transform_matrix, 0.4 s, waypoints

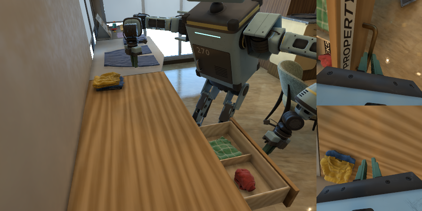R 428 -330 990, 0 0 -100, -8 100 0, 15. L 253 477 708, 37 -20 -91, -81 42 -42, 12. Base. Camera 1054 675 1445, -52 -65 -55, -77 64 -4
right matrix: -0.996 -0.084 -0.004 0.428 -0.084 0.996 0.002 -0.330 0.004 0.003 -1.000 0.990; gripper: 0.015
left matrix: -0.461 -0.806 0.371 0.253 -0.887 0.416 -0.198 0.477 0.005 -0.420 -0.907 0.708; gripper: 0.012
base: 0.000 0.000 0.000

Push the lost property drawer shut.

right matrix: -0.996 -0.084 -0.003 0.427 -0.084 0.996 0.001 -0.329 0.003 0.002 -1.000 0.991
left matrix: -0.462 -0.815 0.350 0.255 -0.887 0.428 -0.176 0.476 -0.007 -0.392 -0.920 0.704; gripper: 0.007
